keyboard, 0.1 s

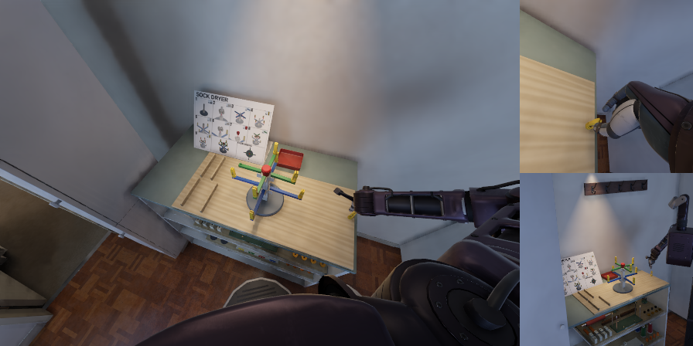R 354 601 290, 0 100 0, 75 0 66, 13, tips 13 21 105, 13 58 106, 6 36 62, -8 33 56, -17 33 50. Base. Camera 714, 0 80 60, 100 0 0

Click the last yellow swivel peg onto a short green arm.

> d5 f5 s1 e1
